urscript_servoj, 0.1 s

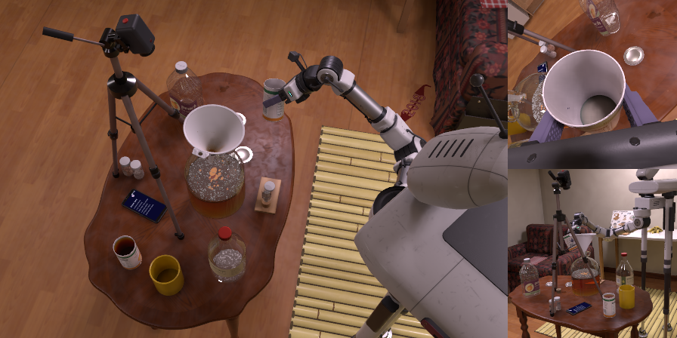R joints 69 65 -59 108 -99 82 17, 791 -103 301, 54 44 -72, 29 -90 -33, 64. Torso joints 670. Base. Camera 45 622 1639, 38 -33 -86, -65 -76 0
servoj([1.2097, 1.1261, -1.0246, 1.8886, -1.7322, 1.4368, 0.3035])
rq_move(108)
set_torso([0.670])
set_base([0.000, 0.000, 0.0000])

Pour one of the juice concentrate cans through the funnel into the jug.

servoj([1.2086, 1.0616, -1.1012, 1.8165, -1.9152, 1.3018, 0.2248])
rq_move(130)
